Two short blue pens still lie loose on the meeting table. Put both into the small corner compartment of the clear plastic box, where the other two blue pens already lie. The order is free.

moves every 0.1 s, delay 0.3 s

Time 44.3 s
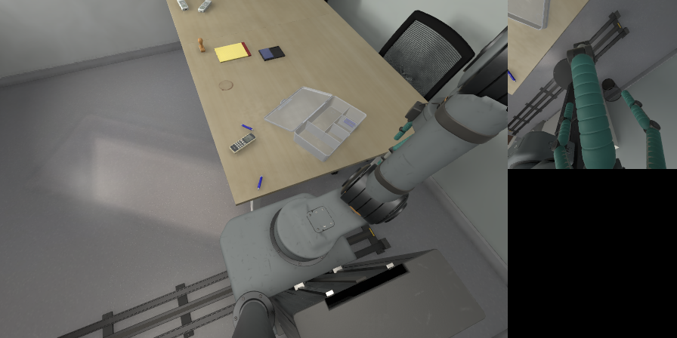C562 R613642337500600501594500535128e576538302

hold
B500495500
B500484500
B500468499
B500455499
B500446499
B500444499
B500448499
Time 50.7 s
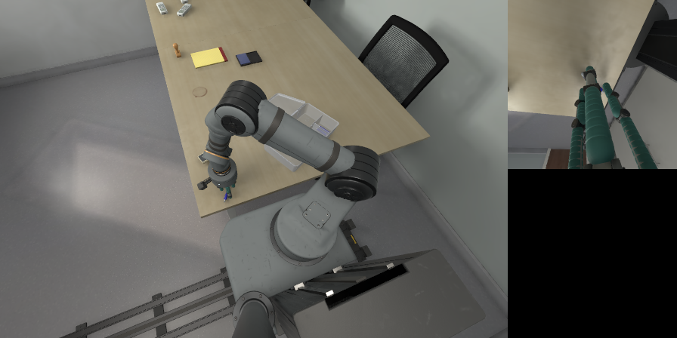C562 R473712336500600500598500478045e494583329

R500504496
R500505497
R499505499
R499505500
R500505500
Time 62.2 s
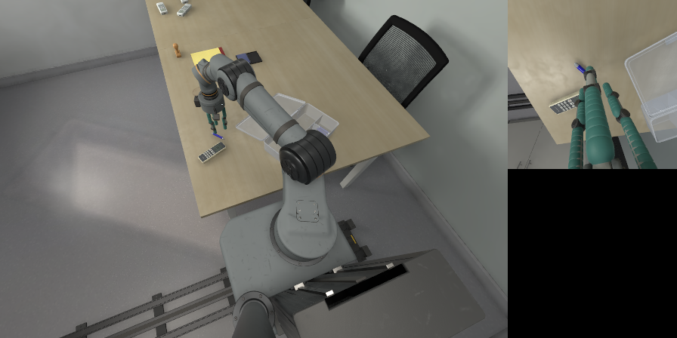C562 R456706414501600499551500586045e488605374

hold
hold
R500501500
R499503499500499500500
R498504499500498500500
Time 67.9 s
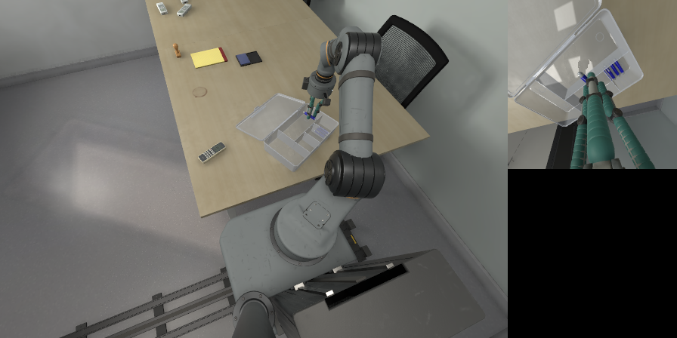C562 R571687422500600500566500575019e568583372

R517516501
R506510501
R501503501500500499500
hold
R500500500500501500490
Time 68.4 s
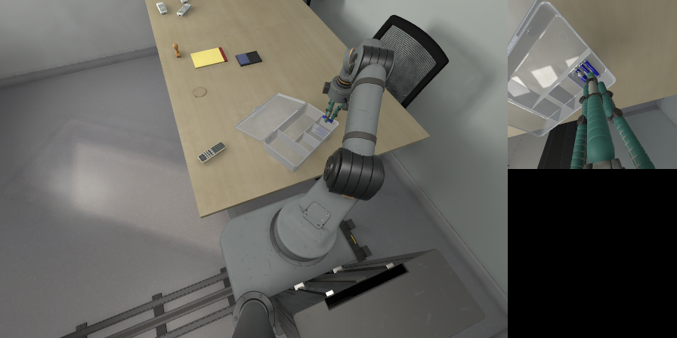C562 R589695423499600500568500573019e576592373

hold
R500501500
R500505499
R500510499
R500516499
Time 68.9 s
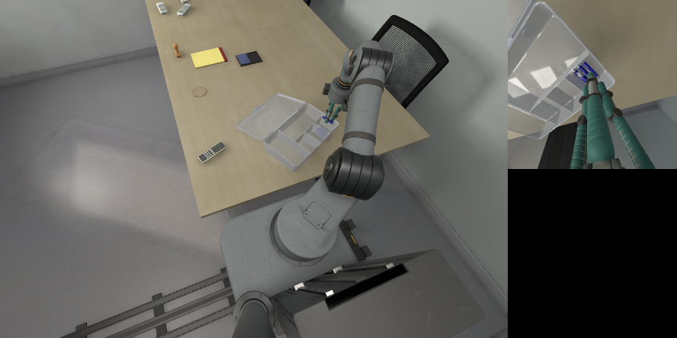C562 R589696423500600500569500572019e576592374

R500518500
R500520500
R500519501500501500500
R500518500
R499515500
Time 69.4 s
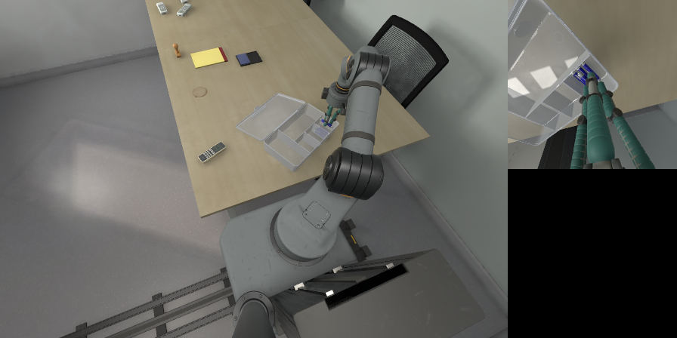C562 R589703423500600500569500572019e576598375

R500511500
R500508500500500500510
R500504500500500500507
hold
hold
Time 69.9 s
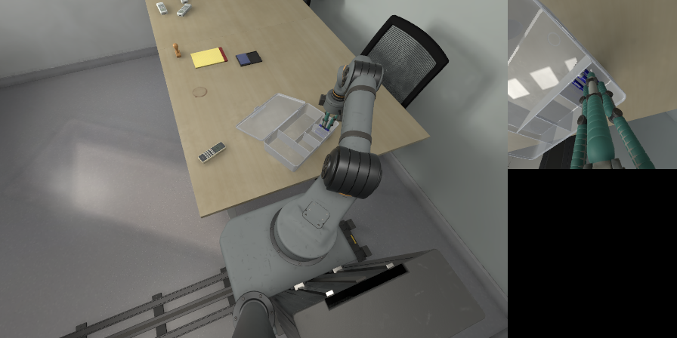C562 R589711423500600500570500572019e576604376

hold
hold
hold
hold
R501491500
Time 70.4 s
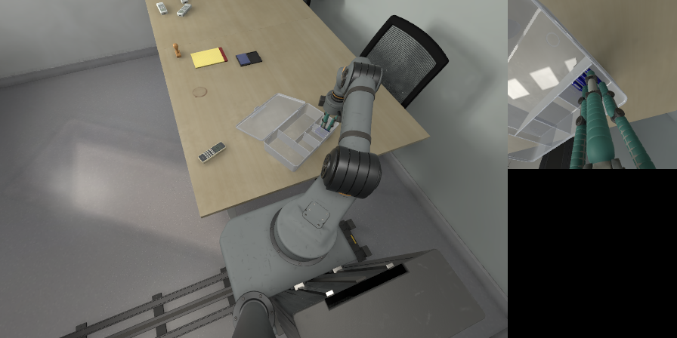C562 R588712423500600500570500572026e576604376

R501481500
R500470500
R499462499500500500540e500474492
R499456498500500500540
R499454496499500500540
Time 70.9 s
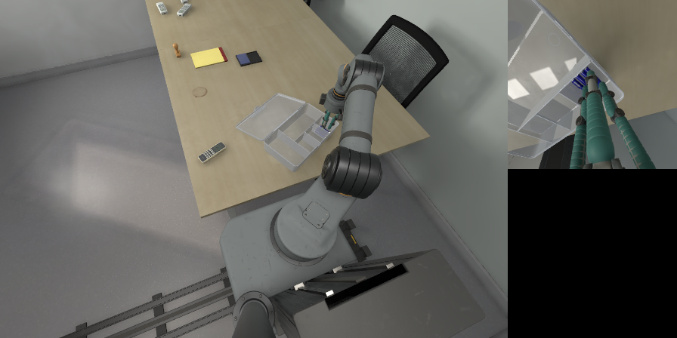C562 R589708423500600500570500572026e576600376

R497455491499500500538
R494457486
R493462480
R493468478
R494478481
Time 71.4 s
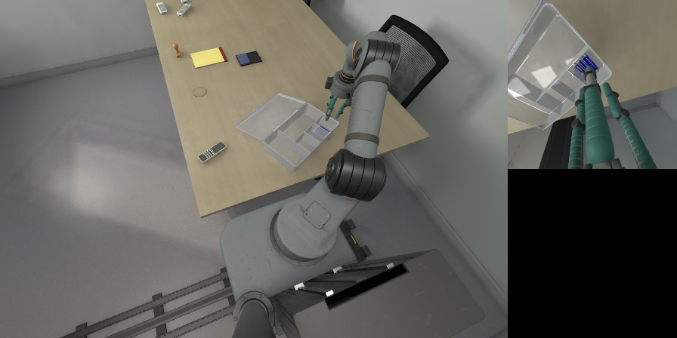C562 R588682420500600501570499572052e575579368

R495486487
R497494494
R499499498
hold
hold
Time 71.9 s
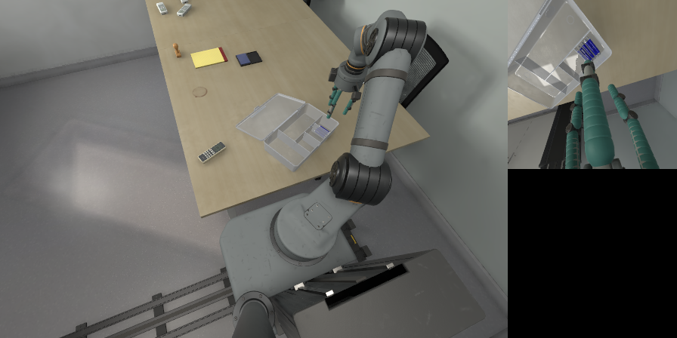C562 R585668412500600501570499572070e574567360

hold
hold
hold
hold
hold
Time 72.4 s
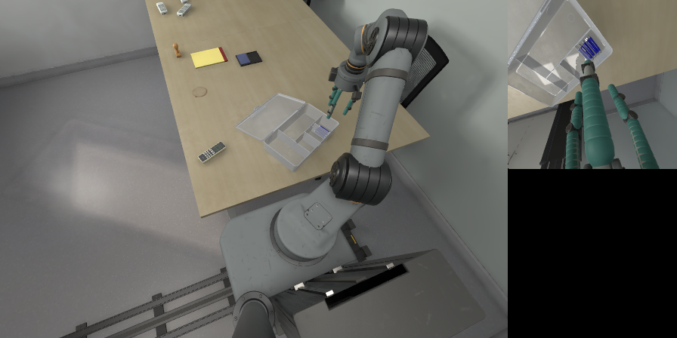C562 R585669411500600500570500572070e574567360

hold
hold
hold
hold
hold
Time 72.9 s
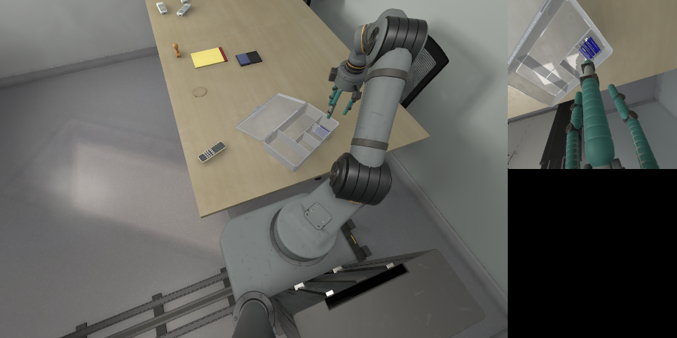C562 R585669411500600500570500572070e574567360

done
